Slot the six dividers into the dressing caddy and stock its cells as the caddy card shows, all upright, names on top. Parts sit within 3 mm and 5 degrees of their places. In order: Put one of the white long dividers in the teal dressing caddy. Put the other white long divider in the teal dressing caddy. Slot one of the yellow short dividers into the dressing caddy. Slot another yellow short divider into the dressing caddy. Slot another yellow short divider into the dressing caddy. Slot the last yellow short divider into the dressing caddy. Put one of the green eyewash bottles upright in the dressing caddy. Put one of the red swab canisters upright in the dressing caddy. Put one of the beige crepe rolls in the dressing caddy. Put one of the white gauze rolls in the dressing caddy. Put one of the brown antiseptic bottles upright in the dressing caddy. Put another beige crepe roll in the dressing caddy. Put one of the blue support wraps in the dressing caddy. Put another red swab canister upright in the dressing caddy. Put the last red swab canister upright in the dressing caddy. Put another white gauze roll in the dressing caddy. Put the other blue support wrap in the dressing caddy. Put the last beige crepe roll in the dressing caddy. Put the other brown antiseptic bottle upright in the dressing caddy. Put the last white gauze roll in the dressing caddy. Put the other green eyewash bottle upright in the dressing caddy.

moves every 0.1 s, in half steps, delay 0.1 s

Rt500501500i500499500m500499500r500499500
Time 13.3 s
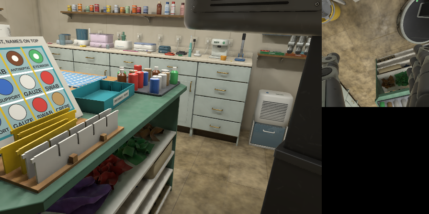C519 R653513491500600500430500428152t500408676i530590678m500590678r470590678e580395446

R487502499500492500500t500509500i500491500m500491500r500491500
R468504496500480500500t500512500i500488500m500488500r500488500
R447506490500466500500t500511499i500489499m500489499r500489499
R429506488500454500500t500508499i500490499m500490499r500490499
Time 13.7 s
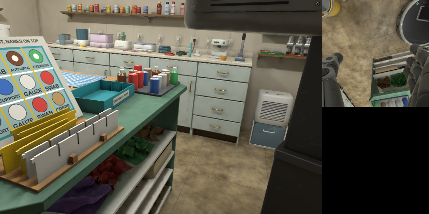C519 R648514491500600500438500421140t500417677i530580679m500580679r470580679e579393445

R418508486498446501500t500507500i500489500m500489500r500489500
R408510486498440501500t500507500i500488500m500488500r500488500
R403512487498438501500t500507500i500488500m500488500r500488500
R402512485497438499500t500507500i500488500m500488500r500488500e472468470
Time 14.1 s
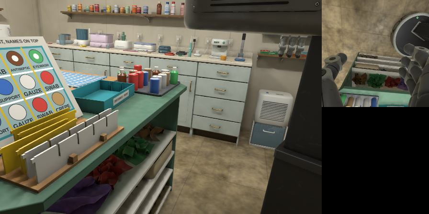C519 R629516488500600500478500402118t500425676i530567678m500567678r470567678e572385440

R402512485497438499500t500508499i500488500m500488500r500488500
R402512485498436501500t500508499i500488500m500488500r500488500
R402512485498436501500t500509499i500488500m500488500r500488500
R402512485498438501500t500510500i500488500m500488500r500488500
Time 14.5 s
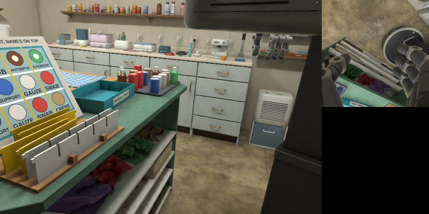C519 R607519485501600499528499404096t500434676i530553678m500553678r470553678e566378433

R402512485497438499500t500511500i500488500m500488500r500488500
R402512485497436499500t500511500i500488500m500488500r500488500
R402512485498436501500t500511500i500488500m500488500r500488500
R402510485500438500500t500512500i500488500m500488500r500488500
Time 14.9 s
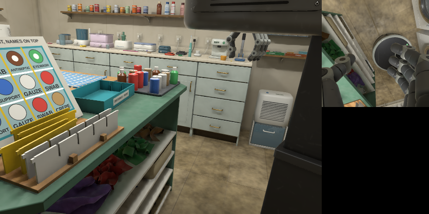C519 R585522481502600498570497429071t500445676i530539678m500539678r470539678e559375429

R404512484500438500500t500512500i500488500m500488500r500488500e480492485
R403512482497436499500t500512500i500488500m500488500r500488500e480494489
R403512479497436499500t500512500i500488500m500488500r500488500
R404512477500438500500t500512500i500488500m500488500r500488500
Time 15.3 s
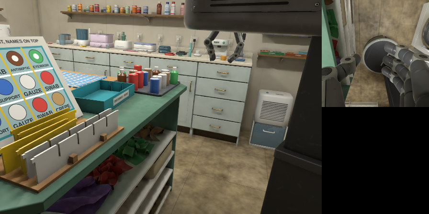C519 R563525478504600499596496472044t500458676i530525678m500525678r470525678e553373426

R404512474500438500500t500512500i500495500m500495500r500495500
R406512473500436500500t500512500i500495500m500495500r500495500
R407512472500436500500t500512500
R408512469500438500500t500512500
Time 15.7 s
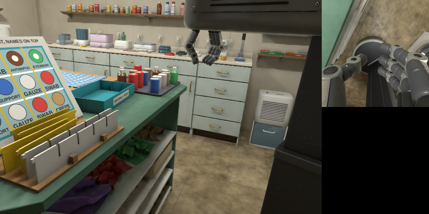C519 R542528472505600501598495521023t500471676i530517678m500517678r470517678e546372424

R406512463500438500500t500503499i500497499m500497499r500497499
R408512462500436500500t500510496i500494498m500494498r500494498
R413512458500436500500t500502500i500499500m500499500r500499500
R413512455500438500500t500508498i500497499m500497499r500497499
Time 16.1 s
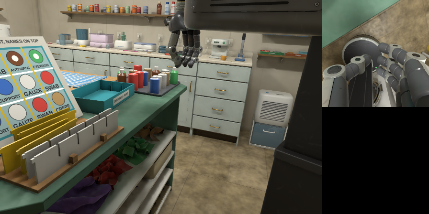C519 R521530464505600503576494565009t500480674i530513677m500513677r470513677e537373422

R414512450500438500500t500512496i500495498m500495498r500495498e469504494
R416514446501436502500t500498501i500502500m500502500r500502500
R421514442501436502500t500501500i500501500m500501500r500501500
R424512439500436500500t500495503i500505502m500505502r500505502
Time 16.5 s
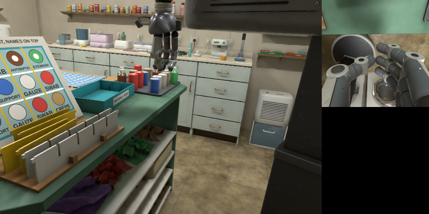C519 R502533453503600506535493593002t500486673i530511676m500511676r470511676e529374420

R427510434500438500500t500498502
R434512429501438502500i500503501m500503501r500503501
R436512425501436502500
R438510424500436500500
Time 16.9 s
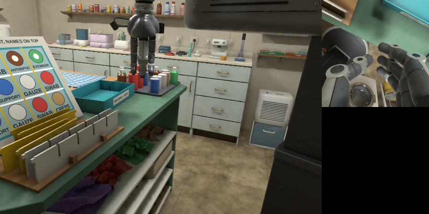C519 R486536437499600507486493599009t500483675i530515678m500515678r470515678e519375415

R439512423500436500500
R441512424499438503500
R441516424499438503500
R441520424501436502500e458520485
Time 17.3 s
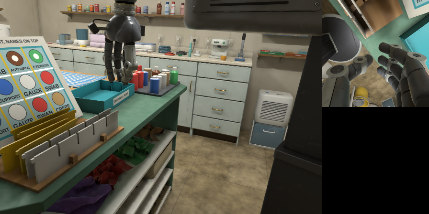C519 R472539420495600507441492580009t500483676i530515678m500515678r470515678e510377409

R446528433501440502500e455526487
R456534443498448501500e451528485
R470536460498458501500e454530486
R482536478501468502500e460528488
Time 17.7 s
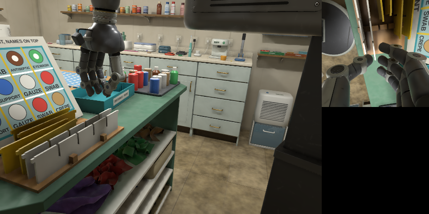C519 R461545406493600504412492547009t500483676i530515678m500515678r470515678e500382406

R493526490501480502500e473520492
R499510498e489506495
Re498500497
hold
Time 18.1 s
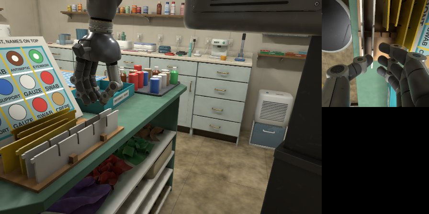C519 R459550404492600504407491536009t500483676i530515678m500515678r470515678e493387404

hold
R501510502
R502524503
R502536503
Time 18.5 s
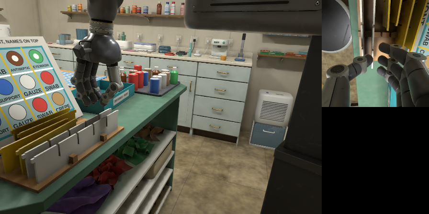C519 R459552404492600504407491536009t500483676i530515678m500515678r470515678e493387404

R501544502498500501500
R500542500
R501534502
R501520502
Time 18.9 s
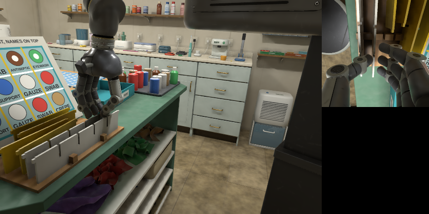C519 R460561405491600503407491536009t500483676i530515678m500515678r470515678e484394398

hold
Rt500497501
Rt500496502
Ri500499500m500499500r500499500
Rt500497501i500495500m500495500r500495500
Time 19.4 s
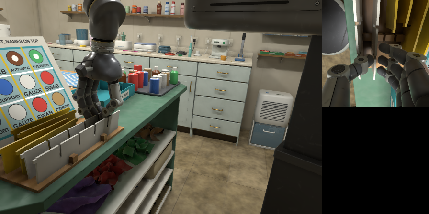C519 R459562405491600503407491536007t500485675i530515678m500515678r470515678e481396395

hold
Ri500495500m500495500r500495500
Ri500495500m500495500r500495500
Rt500503499i500498499m500498499r500498499
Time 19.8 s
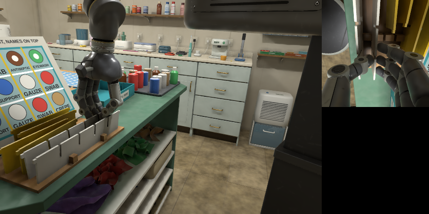C519 R459562405491600503407491536002t500485675i530511678m500511678r470511678e481396395

Rt500514494i500493496m500493496r500493496
Rt500524488i500488494m500488494r500488494
R500500500t500525487i500487494m500487494r500487494
Ri500487494m500487494r500487494
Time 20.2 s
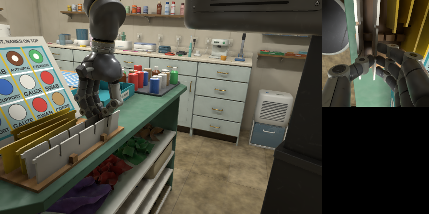C519 R460563405491600503407491536000t500488674i530509677m500509677r470509677e481396395

Ri500486494m500486494r500486494
R500486500
R500468500
R501448504
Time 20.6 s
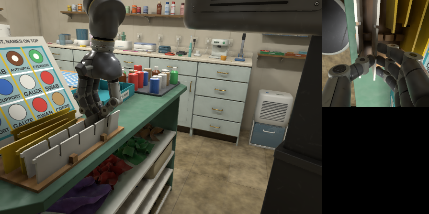C519 R459561405491600503407491536000t500488674i530509677m500509677r470509677e482395395

R500430510e577450569
R495426528501498497500e583454571
R491430547e580464564
R488442567499498498500e570476556
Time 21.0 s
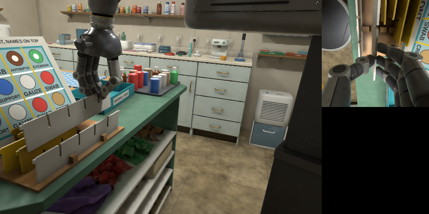C519 R459545409492600504407491535000t500488674i530509677m500509677r470509677e497385407

R484458586499496498500e555492559
R482472597
R480484601499498498500
R478490602
